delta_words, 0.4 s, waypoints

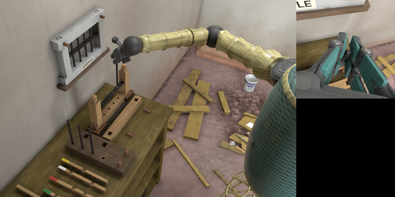R -126 887 1217, -38 72 58, 83 0 55, 9. Base. Camera 1214, 3 69 72, 100 -4 0

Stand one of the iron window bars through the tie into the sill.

R down 65 away 1 close 9 B500500500
